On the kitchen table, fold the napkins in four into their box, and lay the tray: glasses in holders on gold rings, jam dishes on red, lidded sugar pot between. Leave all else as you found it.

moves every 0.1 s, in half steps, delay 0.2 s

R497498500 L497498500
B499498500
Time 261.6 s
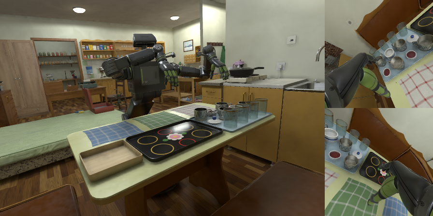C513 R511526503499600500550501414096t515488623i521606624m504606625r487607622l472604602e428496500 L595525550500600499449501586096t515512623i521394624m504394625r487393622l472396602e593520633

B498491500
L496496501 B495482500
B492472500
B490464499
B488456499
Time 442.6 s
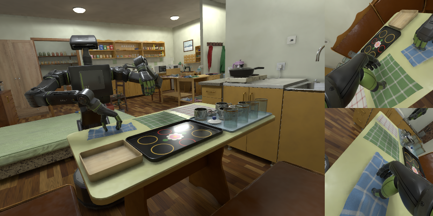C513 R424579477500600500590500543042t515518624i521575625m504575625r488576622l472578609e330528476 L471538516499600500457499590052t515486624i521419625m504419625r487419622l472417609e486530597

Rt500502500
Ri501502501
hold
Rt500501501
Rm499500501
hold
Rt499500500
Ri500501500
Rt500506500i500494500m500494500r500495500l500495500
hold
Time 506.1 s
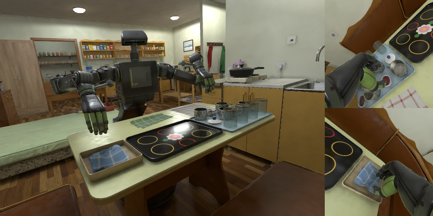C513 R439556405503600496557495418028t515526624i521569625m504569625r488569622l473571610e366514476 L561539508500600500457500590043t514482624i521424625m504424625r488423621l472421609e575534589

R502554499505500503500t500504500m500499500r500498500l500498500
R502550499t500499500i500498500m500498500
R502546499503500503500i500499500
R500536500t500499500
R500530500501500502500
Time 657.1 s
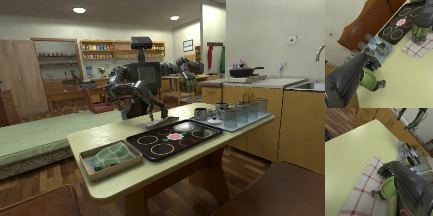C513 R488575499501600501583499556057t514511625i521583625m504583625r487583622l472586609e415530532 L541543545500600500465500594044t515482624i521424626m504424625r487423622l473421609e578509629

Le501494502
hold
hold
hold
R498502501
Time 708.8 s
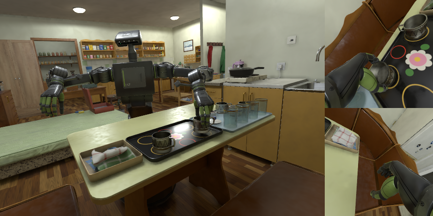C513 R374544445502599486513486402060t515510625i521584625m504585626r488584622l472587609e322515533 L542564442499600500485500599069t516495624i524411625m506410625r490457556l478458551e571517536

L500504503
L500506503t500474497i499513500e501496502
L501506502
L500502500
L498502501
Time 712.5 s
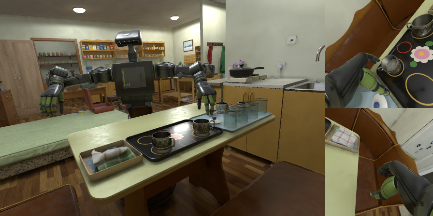C513 R374544445502599486513486402060t515510625i521584625m504585626r488584622l472587609e322515533 L551553457500600500473500596094t514508624i524399625m506398626r490460566l479461560e579511552

L545482572502480499500
L551486570503478500500
L558490566501476502500
L567494561500472500500
L576498559500470500500
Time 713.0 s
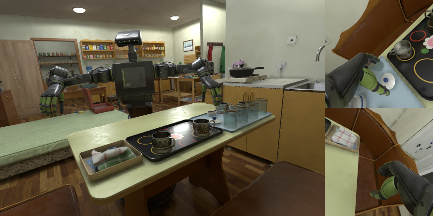C513 R374544445502599486513486402060t515510625i521584625m504585626r488584622l472587609e322515533 L562549475500600500456500590094t514508624i524399625m506398626r490460566l479461560e582508568

L576500556502470499500
L574500554502470499500
L573500553500470500500e494494548
L574500554500468500500
L574500554500470500500
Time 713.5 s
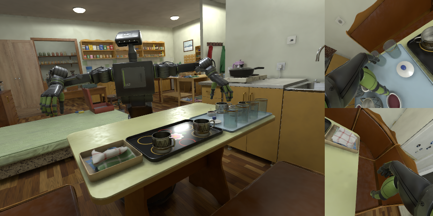C513 R375544445502599486513486402060t515510625i521584625m504585626r488584622l472587609e322515533 L581549491500600500434500575094t514508624i524399625m506398626r490460566l479461560e581503584

L576500556502470499500
L574500554502468499500
L574502554500468500500
L570504550500472500500
L565506544502474499500
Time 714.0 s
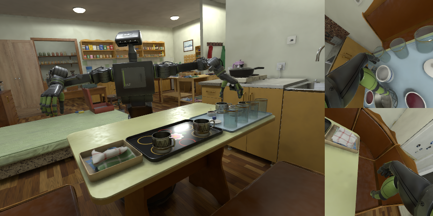C513 R375544445502599486513486402060t515510625i521584625m504585626r488584622l472587609e322516533 L604550507500600500413500550094t514508624i524399625m506398626r490460566l479461560e578500597

L557512532502478499500
L551516525500480500500e500504503
L544518520499482498500e502508499
L541520517500484497500
L537520515502488499500
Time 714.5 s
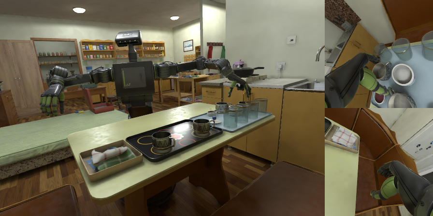C513 R375544445502599486513486402060t515510625i521584625m504585626r488584622l472587609e322515533 L619553516499600500405499532094t514508624i524399625m506398626r490460566l479461560e578500599

L529516512500490500500
L521510508500492500500
L512504505
hold
hold
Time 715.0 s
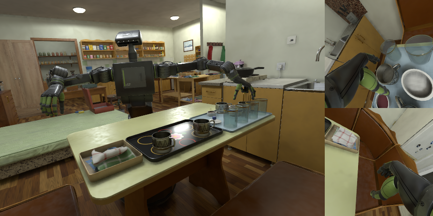C513 R375544445501599486513486402060t515510625i521584625m504585626r488584622l472587609e322515533 L628558520500600500402500521094t514508624i524399625m506398626r490460566l479461560e578501597

hold
hold
L499498498
L497498497
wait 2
Lm500501500
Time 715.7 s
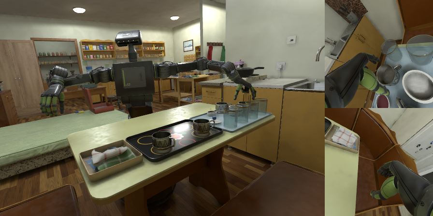C513 R375544445501599486513486402060t515510625i521584625m504585626r488584622l472587609e322515533 L629558520500600500402500521094t514508624i524399625m506398626r490460566l479461560e578501597

L497500500
L496504498500504500500t501499500m500499500
L496512495499508498500t501494502i500503501m500502500r500500499
L495518497499510498500t500499500i500501500m500499500r499500500
L495524497500508500500t500495501i500502500m500502500r500500499
L497526497500506500500t500491501i499504501m500505500r500500497l500500498
L497524497t500484502i499507501m500508500l501500497
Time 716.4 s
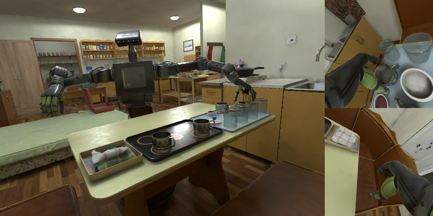C513 R375544445501599486513486402060t515510625i521584625m504585626r488584622l472587609e322515533 L628561519500600500403500526090t515505625i524401626m506399626r490460566l479461559e578501597

L497520500t500504499i500499500m500500499r500500501l500500501
L497514500m500497500l500500502
L498508501t500512498m500496500
L500502500t500505499i500498499
hold
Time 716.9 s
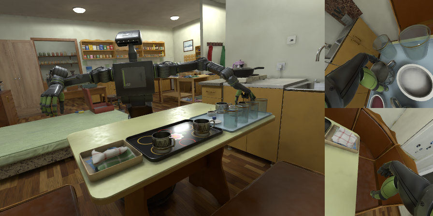C513 R375544445501599486513486402060t515510625i521584625m504585626r488584622l472587609e322515533 L627567519500600500404500528087t515503625i524402626m506401625r490460565l478461559e579501596

hold
Lt500495500i500505500m500505500
hold
Lt500495500i500505500m500505500
Lt500496500i500504500m500505500
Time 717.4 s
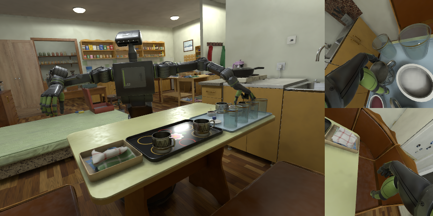C513 R375544445501599486513486402060t515510625i521584625m504585626r488584622l472587609e322515533 L628568519500600500404500528083t515502625i524405626m506404625r490460566l478461560e579501596

Lt500496500i500505500m500505500
Lt500496500i500505500m500505500
Lt500496500i500505500m500505500
Lt500501500i501500500m501500500
Lt500491500i500503500m500503499r500500499l501500499
Lt501481500i499507500m500507499r500500497l501500497
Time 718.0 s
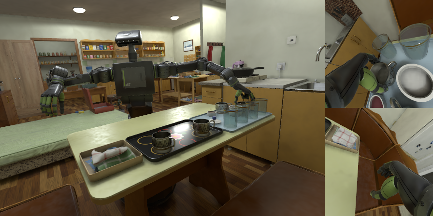C513 R375544445501599486513486402060t515510625i521584625m504585626r488584622l472587609e322515533 L628568519500600500404500528072t515498624i524411625m506410625r490460566l478461560e579501596

Lt501474499i499511500m500511499
Lt501477499i499512500m500511499r500500497l501500497
Lt501476498i499514500m500513499r500500497l501500498
Ll500500498
Lr500500497l500500498
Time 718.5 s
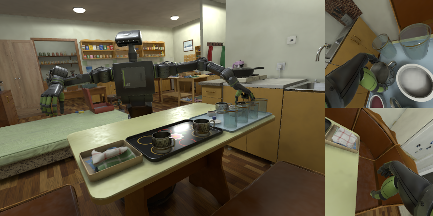C513 R375544445501599486513486402060t515510625i521584625m504585626r488584622l472587609e322515533 L628568519500600500404500528069t515495625i524411625m506410625r490460562l479461556e579501596

hold
Lr500499497l500499498
hold
L497492500
L497486500r500499499l500499498
L500474500
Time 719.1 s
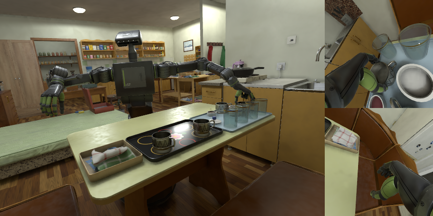C513 R375544445501599486513486402060t515510625i521584625m504585626r488584622l472587609e322515533 L628568519500600500404500528069t515495625i524412625m506411625r490459558l479460553e579501596

L500462500
L498452501t502476498r499499499
L497448500
L496446498500502500500
L493450495
